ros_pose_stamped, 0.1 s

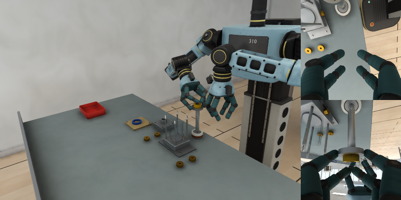R 410 2 162, 22 76 -62, -96 27 0, 45, tips 18 -30 131, 19 31 131, -19 9 127, -19 -8 126. L 414 121 157, 0 0 -100, -96 27 0, 23, tips 18 20 131, 19 -19 131, -19 -19 131, -19 19 131. Base. Camera 1025 622 530, -49 -79 -37, -83 55 -6
right_pose: {position: {x: 0.4100, y: 0.0019, z: 0.1616}, orientation: {x: -0.542, y: 0.718, z: 0.263, w: 0.349}}
right_gripper: {position: 0.0450}
right_thumb: {thumb_x: 0.0183, thumb_y: -0.0300, thumb_z: 0.1311}
right_index: {index_x: 0.0186, index_y: 0.0312, index_z: 0.1314}
right_middle: {middle_x: -0.0186, middle_y: 0.0088, middle_z: 0.1270}
right_ring: {ring_x: -0.0186, ring_y: -0.0083, ring_z: 0.1257}
left_pose: {position: {x: 0.4137, y: 0.1208, z: 0.1570}, orientation: {x: -0.605, y: 0.796, z: 0.000, w: 0.001}}
left_gripper: {position: 0.0230}
left_thumb: {thumb_x: 0.0184, thumb_y: 0.0197, thumb_z: 0.1311}
left_index: {index_x: 0.0186, index_y: -0.0195, index_z: 0.1314}
left_middle: {middle_x: -0.0186, middle_y: -0.0191, middle_z: 0.1313}
left_ring: {ring_x: -0.0186, ring_y: 0.0192, ring_z: 0.1311}
base: {forward: 0.0000, left: 0.0000, turn_left: 0.000}

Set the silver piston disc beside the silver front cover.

right_pose: {position: {x: 0.4194, y: -0.0262, z: 0.1771}, orientation: {x: -0.543, y: 0.717, z: 0.264, w: 0.349}}
right_gripper: {position: 0.0299}
right_thumb: {thumb_x: 0.0183, thumb_y: -0.0280, thumb_z: 0.1301}
right_index: {index_x: 0.0186, index_y: 0.0281, index_z: 0.1303}
right_middle: {middle_x: -0.0186, middle_y: 0.0087, middle_z: 0.1271}
right_ring: {ring_x: -0.0186, ring_y: -0.0084, ring_z: 0.1257}
left_pose: {position: {x: 0.4137, y: 0.1207, z: 0.1571}, orientation: {x: -0.605, y: 0.796, z: 0.000, w: 0.001}}
left_gripper: {position: 0.0234}
left_thumb: {thumb_x: 0.0184, thumb_y: 0.0195, thumb_z: 0.1309}
left_index: {index_x: 0.0186, index_y: -0.0199, index_z: 0.1314}
left_middle: {middle_x: -0.0186, middle_y: -0.0190, middle_z: 0.1311}
left_ring: {ring_x: -0.0186, ring_y: 0.0194, ring_z: 0.1310}
base: {forward: -0.0001, left: -0.0002, turn_left: 0.000}
